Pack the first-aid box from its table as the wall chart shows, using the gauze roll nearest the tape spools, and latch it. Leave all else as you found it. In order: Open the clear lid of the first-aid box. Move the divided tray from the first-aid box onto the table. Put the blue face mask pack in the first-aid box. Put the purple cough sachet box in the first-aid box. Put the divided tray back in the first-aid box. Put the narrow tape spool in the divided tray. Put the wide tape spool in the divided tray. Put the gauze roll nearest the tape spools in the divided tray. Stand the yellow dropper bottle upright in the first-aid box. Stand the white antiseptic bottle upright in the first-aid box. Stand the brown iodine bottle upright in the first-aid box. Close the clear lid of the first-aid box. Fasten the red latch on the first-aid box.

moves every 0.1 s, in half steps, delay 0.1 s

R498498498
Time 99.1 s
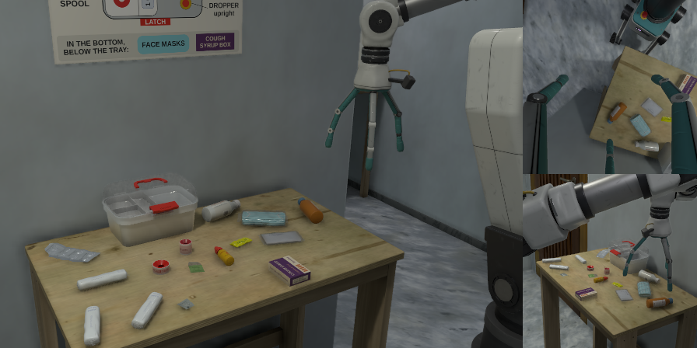C520 R564596545500600500409500459175t500404700i583548700m417548700e648494543

B501504503
B505516511
B510531521
B514545529
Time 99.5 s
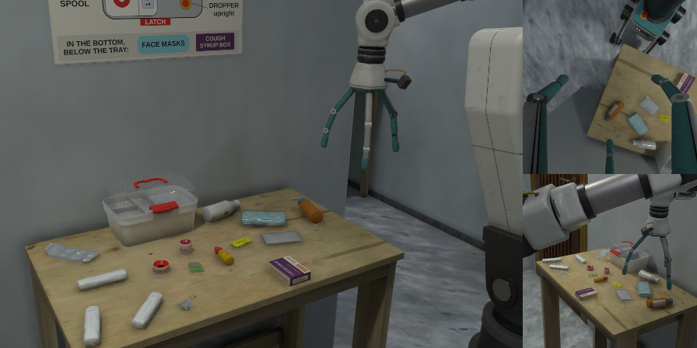C520 R556596544499600499410499457175t500404700i583548700m417548700e637494544

B516553534
B517556537
B516552535
B514542530
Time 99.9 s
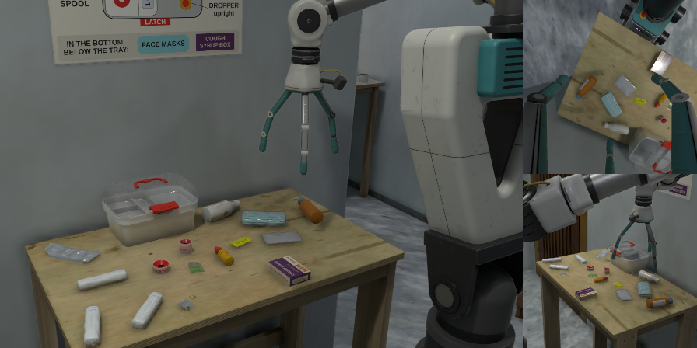C520 R516596533501600500415501447175t500404700i583548700m417548700e599494543

B510529522
B505514512
hold
hold
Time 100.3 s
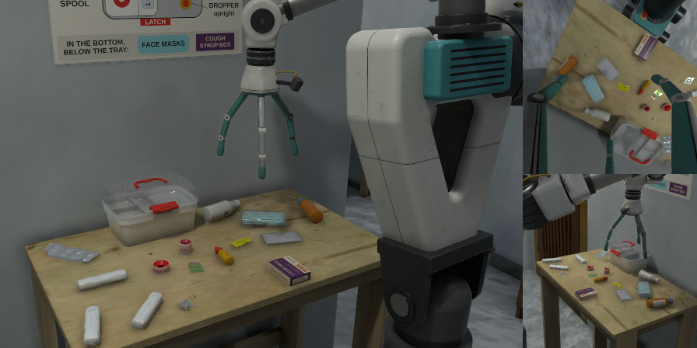C520 R504596528501600500417501444175t500404700i583548700m417548700e589494542

R510498503
hold
hold
hold
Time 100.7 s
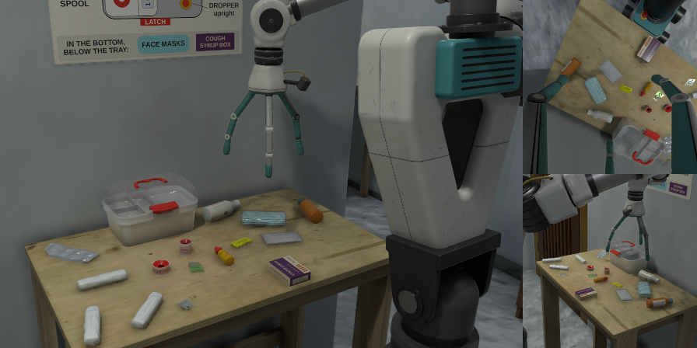C520 R506596530500600500417500444175t500404700i583548700m417548700e589494542

hold
hold
hold
hold
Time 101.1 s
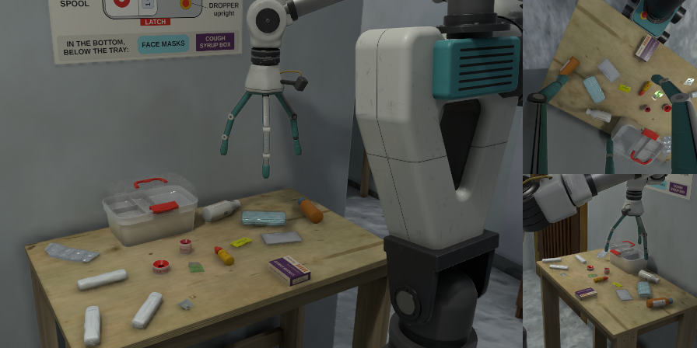C520 R505596529500600500417500444175t500404700i583548700m417548700e588494542

R495500493504498502500t500504500i497498500m503498500
R487502487508496505500t500509500i492495500m508495500
R474508477517490510500t500512500i490494500m510494500
R461514468525486514500t500511500i490495500m510495500
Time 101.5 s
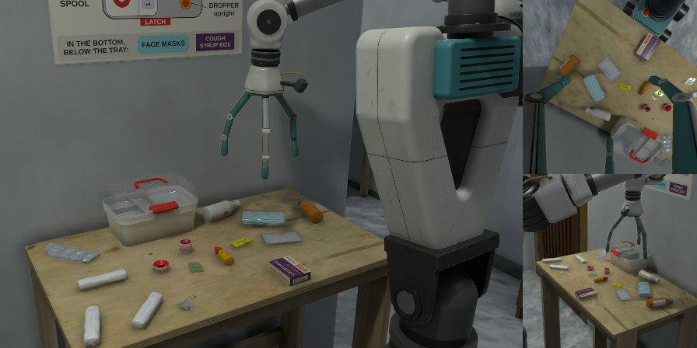C520 R503597528497600504418500442160t500414700i575543700m425543700e587493541

R449518461532482519500t500511500i490495500m510495500
R446520459534480519500t500511500i491495500m509495500
R449518461533482517500t500511500i491494500m509494500
R457518464529484515500t500511500i491494500m509494500
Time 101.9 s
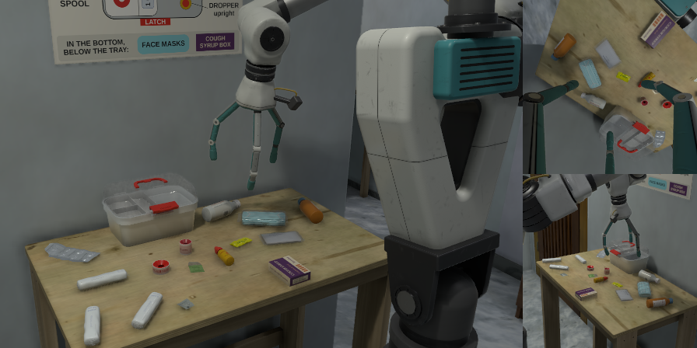C520 R494600523485596522425504434130t500429700i562536700m438536700e576488537

R463518466527486513500t500511500i491494500m510494500e459554512
R465516467523486510500t500511500i490495500m510495500e485642555
R470514479521490510500t500511500i490495500m510495500e503700573
R475508490519494510500t500511500i490495500m510494500e499668548
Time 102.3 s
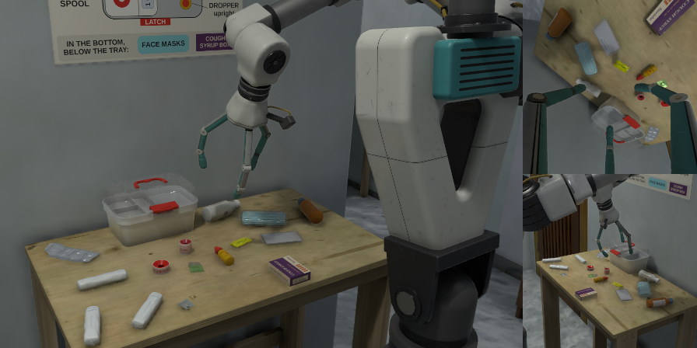C520 R487604518477591533431509428101t500444700i549529700m451529700e571505542

R477506490521496510500t500512500i490494500m510494500e486618521
R472508479523492508500t500512500i490494500m510494500e470590503
R461518470529488511500t500512500i490494500m510494500e453598491
R449524463535486511500t500512500i490494500m511494500e436600480
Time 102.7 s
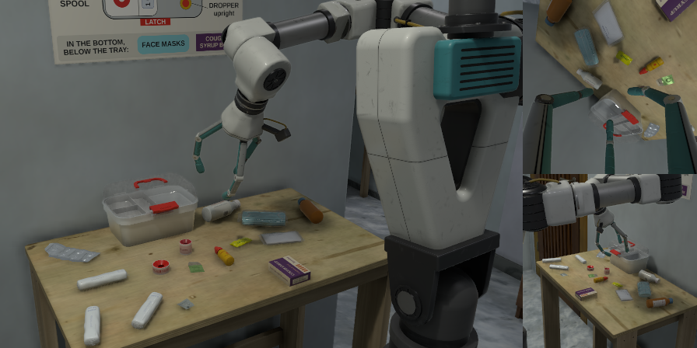C520 R482605517470585544433514427070t500460700i537521700m464521700e567524544

R444526458541484514500t500512500i489494500m511494500e427596469
R440526456545484514500t500512500i489494500m511494500e420582458
R440526456547484514500t500506500i495497500m505497500e416568450
R442528458547486512500t500503500i495497500m505497500e415554444
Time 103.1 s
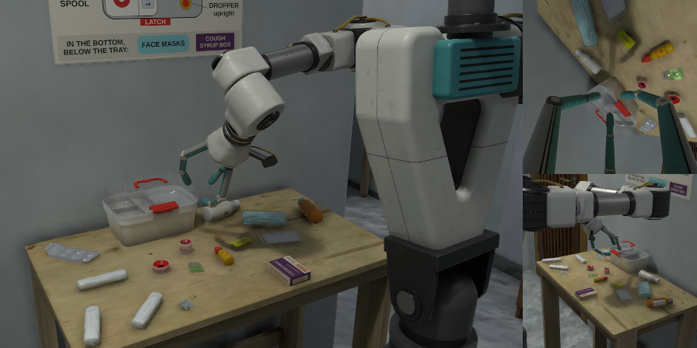C520 R471609511459569560439528426041t500475700i524514700m477514700e553539537

R443526460543488510500t500504499i495497499m505497499e419544440
R449522465539490510500t500509498i490494497m510494497e429534443
R462516472529492507500t500499500i499499500m500499500
R476510480522494504500t500496501m497502501
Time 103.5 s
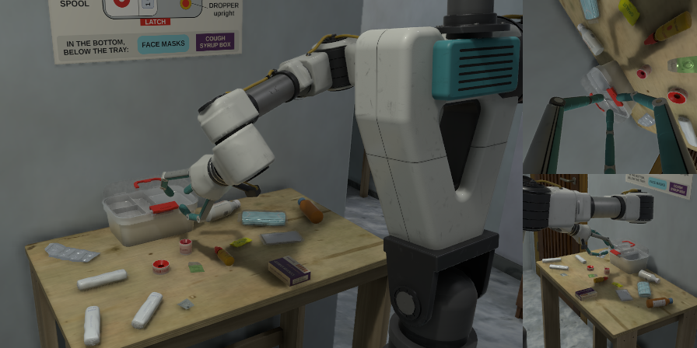C520 R461612506452551571441541431026t500481699i517510698m484509698e539545527

R487506489
hold
hold
R500498498
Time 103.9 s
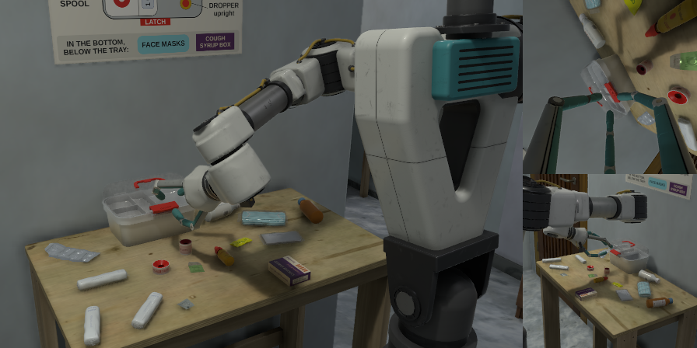C520 R460613505450547573442544432034t500476700i520511700m480512699e537546525

hold
hold
hold
R498498496
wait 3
R494506503500502500500
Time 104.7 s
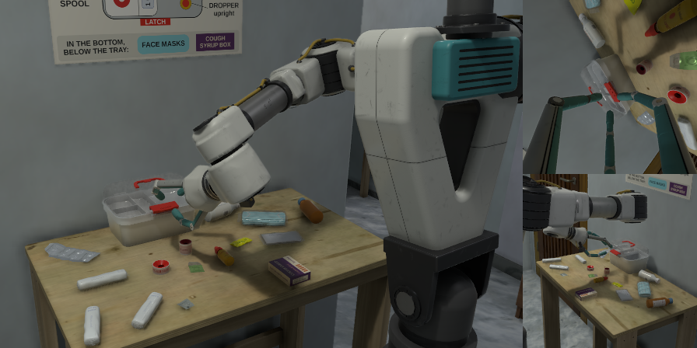C520 R460613505450547573442544432034t500476700i520511700m480512699e537546525

R485518513
R471532529502504500500
R464538543
R466532541
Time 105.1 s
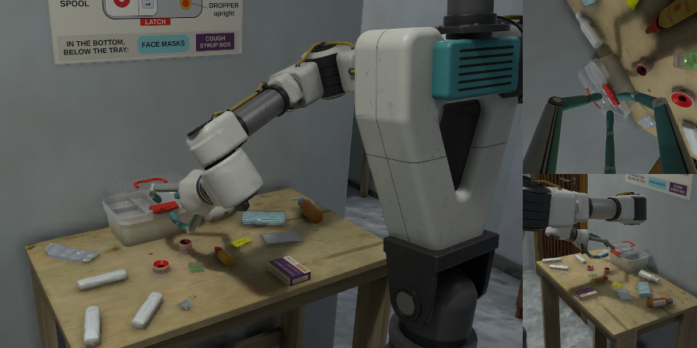C520 R456617509452547574440544433034t500476700i520511700m480512699e537548524

R475520532
R486508519500500500500
hold
hold
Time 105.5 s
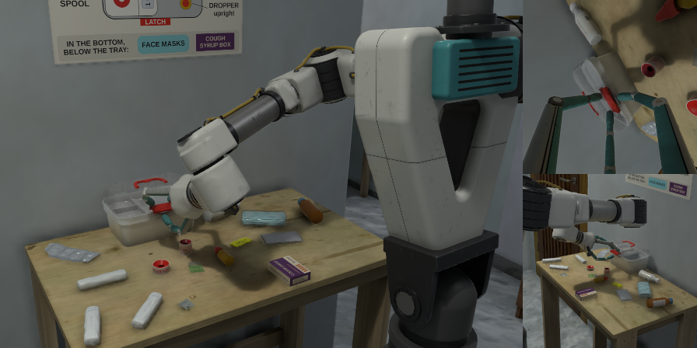C520 R453620514452547574440545433034t500476700i520511700m480512699e538550525

hold
Rt500503500i497499500m502498500
Rt500505500i496498500m504497500
Rt500505500i496497500
Rt500505500i496497500m504498500
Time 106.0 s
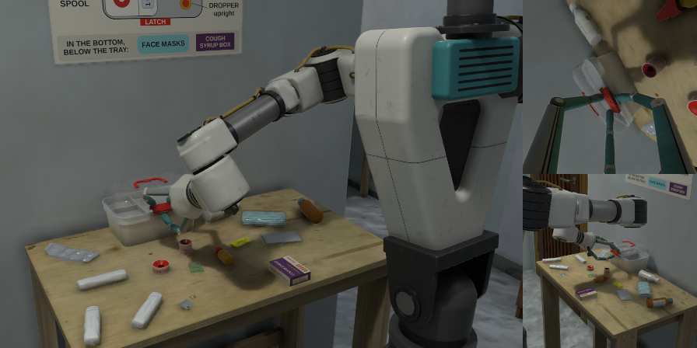C520 R453620514452547574440544433026t500481700i516510700m482510699e538550525

Rt500505500i496497500m504498500
Rt500506500i495498500m505498500
Rt500506500i499500500m505498500
Rt500507499m505498499
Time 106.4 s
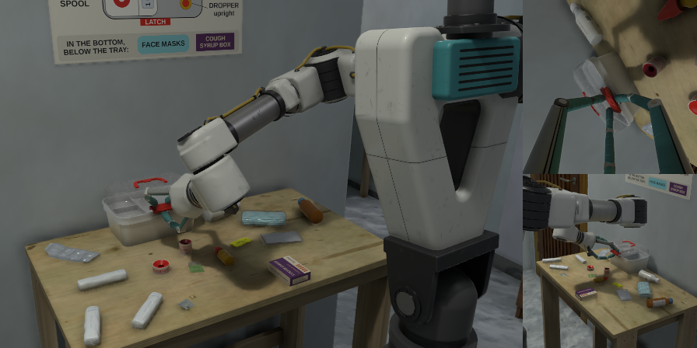C520 R453620514452546574440545433020t500484700i514508700m485508700e538550525

Rt500508499m506498500
Rt500508499m505498500
Rt500508499m505498500
Rt500509498m507497499
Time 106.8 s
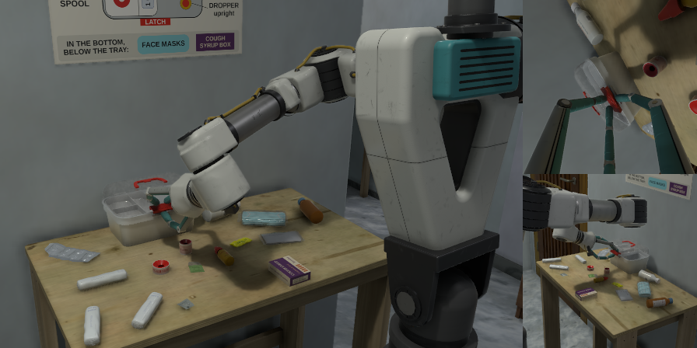C520 R453619514452546575440545434016t500487701i515509700m489505700e538549525

R498504498498500500500
Rt500509498m507498499
Rm507498499
Rt500509499
Rt500507497i493496497m507499497
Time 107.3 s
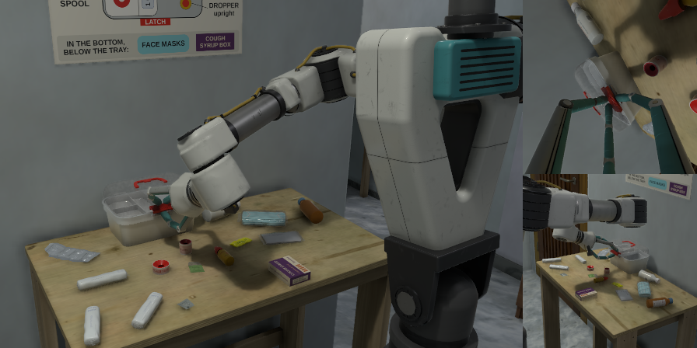C520 R453619514452546575440544434012t500489701i516510701m492502700e538549525

Rt500512495i486492495m513496495
Rt500517493i480488492m518493492
Ri480488492
R500504496
R501498494
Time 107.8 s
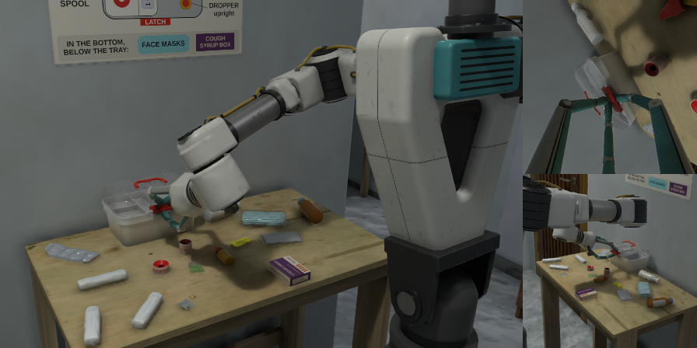C520 R453619514452546575440544434007t500491700i515509700m496499698e538549525

R503492492
R508490483
R515490471
R522494462t500509497i486491495m511496496e493500493
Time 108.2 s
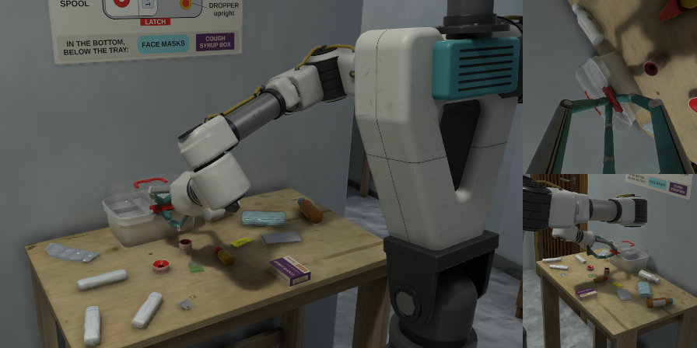C520 R454618512452546574440544434006t500493699i515509700m496500698e538549525

R524498460
R522498464
R517498469i486491494
R512498479
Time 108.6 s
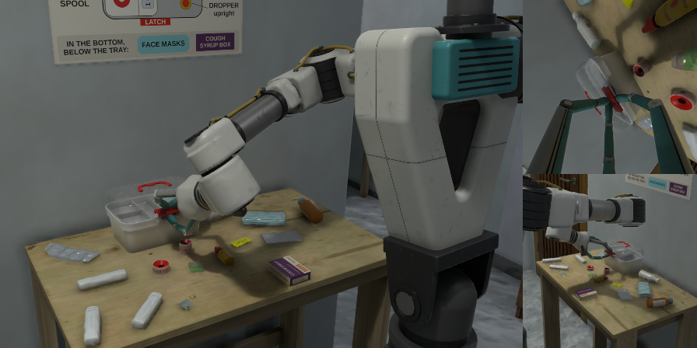C520 R457618506452547574440544433006t500493699i515509701m496500698e536550523

hold
hold
hold
R496486504m511496496
R493472509500498500500t500504498i490494496m505500498
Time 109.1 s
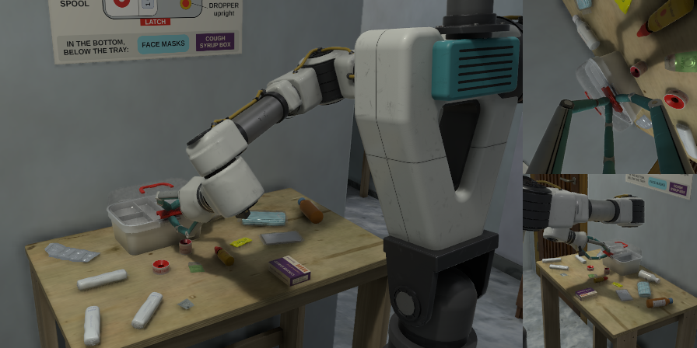C520 R458618505452547574440544433006t500493699i515509700m496500698e536550523

R488444517t500493500i498498498m494506500
R484424523t500486500i503501499m487510501
R479410528t500487501i505502500m486510502
R475406534498498500500m491506501
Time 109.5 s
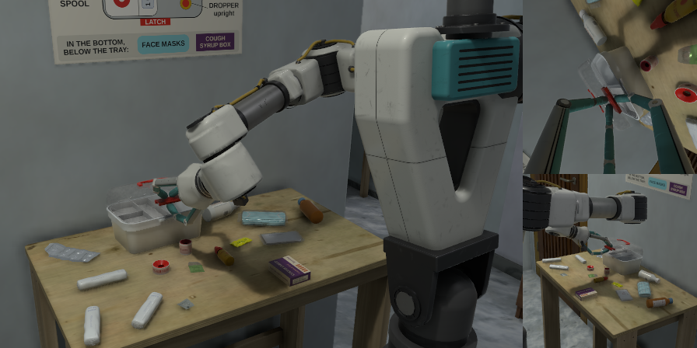C520 R456608508451547574440544433022t500482699i516509699m486508699e538543526

R470410541496498498500m497502500
R465416549492500495500
R460424559489500493500
R456434566485500491500e530456523
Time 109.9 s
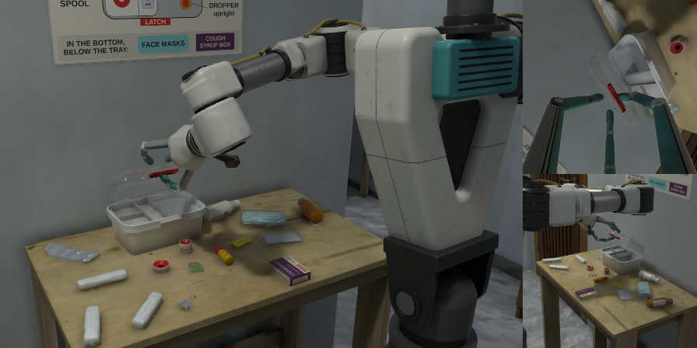C520 R451594516452550572442543431031t500479700i519511700m481511699e542534531

R453444570485500489500
R453454568485500491500
R458468558487500491500
R463478553489500493500
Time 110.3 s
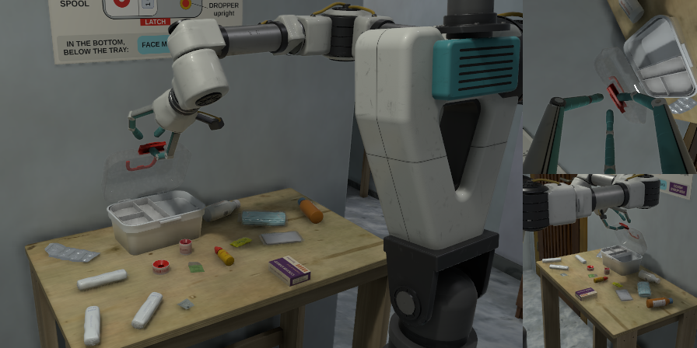C520 R444586526455558568444541428031t500479700i519511700m481511699e545529533

R465484547491498493500
R468490545490498495500
R472492540492500495500
R477496532494500497500
